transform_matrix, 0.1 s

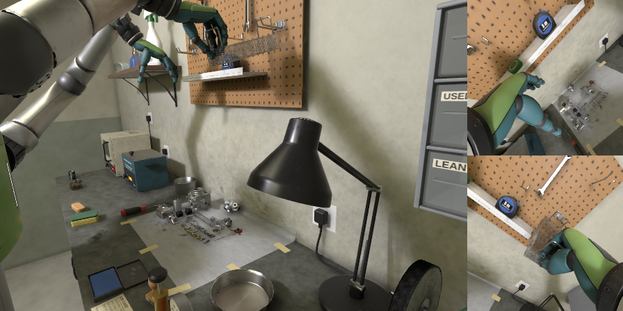R 648 -80 594, 47 11 -88, 84 25 48, 0, tips 15 38 124, 21 52 125, 4 51 125, -13 52 121, -27 58 109. L 538 225 544, 0 0 -100, -100 0 0, 96, tips 15 12 123, 21 -106 124, 4 -106 125, -13 -107 122, -28 -104 102. Camera 418 -795 496, 35 91 -23, 93 -36 -4
right matrix: -0.277 0.841 0.465 0.648 0.960 0.255 0.113 -0.080 -0.024 0.478 -0.878 0.594; gripper: 0.000; thumb: 0.015 0.038 0.124; index: 0.021 0.052 0.125; middle: 0.004 0.051 0.125; ring: -0.013 0.052 0.121; little: -0.027 0.058 0.109
left matrix: 0.001 -1.000 -0.001 0.538 -1.000 -0.001 -0.002 0.225 0.002 0.001 -1.000 0.544; gripper: 0.096; thumb: 0.015 0.012 0.123; index: 0.021 -0.106 0.124; middle: 0.004 -0.106 0.125; ring: -0.013 -0.107 0.122; little: -0.028 -0.104 0.102

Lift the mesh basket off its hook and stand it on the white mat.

right matrix: -0.275 0.844 0.460 0.646 0.961 0.256 0.104 -0.080 -0.030 0.471 -0.882 0.598; thumb: 0.016 0.046 0.122; index: 0.020 0.048 0.124; middle: 0.004 0.050 0.124; ring: -0.013 0.051 0.121
